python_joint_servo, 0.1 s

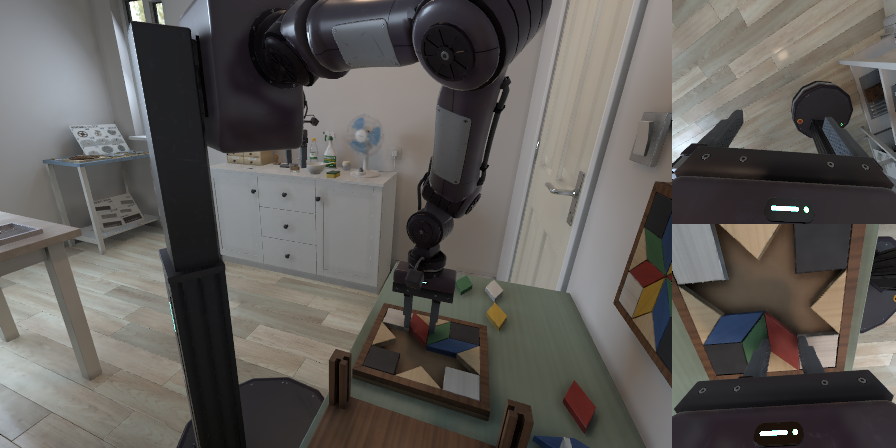R joints 43 89 -95 118 -42 -23 -105, 239 -374 33, 0 0 -100, -57 82 0, 37. L joints -11 109 0 128 -69 7 131, 339 365 244, 0 0 -100, 0 -100 0, 110. Torso joints 835. Base. Camera -201 -740 442, 51 79 -34, 84 -54 1
right.servo_j([0.758, 1.547, -1.666, 2.065, -0.726, -0.404, -1.839])
right.gripper.move(0.037)
left.servo_j([-0.195, 1.894, -0.007, 2.233, -1.210, 0.123, 2.287])
left.gripper.move(0.110)
torso.move(0.835)
base.move(0.000, 0.000, 0.000)

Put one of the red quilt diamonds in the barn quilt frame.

right.servo_j([0.759, 1.547, -1.665, 2.065, -0.728, -0.403, -1.838])
right.gripper.move(0.052)
